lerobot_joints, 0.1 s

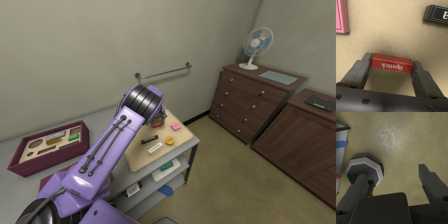R joints 153 -1 -41 78 48 -98 -10, 487 -470 303, 0 0 -100, 0 -100 0, 94. L joints 121 -12 -27 75 54 -66 39, 596 316 35, 0 0 -100, -75 66 0, 71. Torso joints 651. Base. Camera 129 34 597, 70 31 -65, 40 -92 0
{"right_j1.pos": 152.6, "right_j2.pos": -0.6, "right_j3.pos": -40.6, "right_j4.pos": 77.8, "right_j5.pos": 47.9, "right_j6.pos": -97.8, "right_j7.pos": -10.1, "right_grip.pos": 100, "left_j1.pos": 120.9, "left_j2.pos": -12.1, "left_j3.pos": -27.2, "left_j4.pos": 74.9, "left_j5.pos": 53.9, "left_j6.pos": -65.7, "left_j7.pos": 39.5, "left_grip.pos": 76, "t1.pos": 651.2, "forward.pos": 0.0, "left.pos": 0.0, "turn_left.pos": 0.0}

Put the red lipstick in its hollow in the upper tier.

{"right_j1.pos": 152.6, "right_j2.pos": -0.6, "right_j3.pos": -40.7, "right_j4.pos": 77.9, "right_j5.pos": 47.9, "right_j6.pos": -97.8, "right_j7.pos": -10.1, "right_grip.pos": 100, "left_j1.pos": 126.4, "left_j2.pos": -12.4, "left_j3.pos": -27.4, "left_j4.pos": 75.7, "left_j5.pos": 53.3, "left_j6.pos": -71.2, "left_j7.pos": 42.2, "left_grip.pos": 71, "t1.pos": 651.3, "forward.pos": 0.0, "left.pos": 0.0, "turn_left.pos": 0.0}
